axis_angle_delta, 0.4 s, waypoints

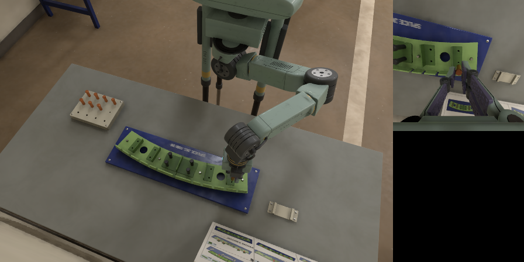R 650 152 967, 0 0 -100, -22 98 0, 13. Base. Camera 985 176 1823, -45 -20 -87, -36 93 -3

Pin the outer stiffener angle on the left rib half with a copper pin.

position: 0.0 0.0 -0.3; rotation: 0.70 -0.63 0.33 0.2; gripper: 0.8
base: 0.0 0.0 0.0
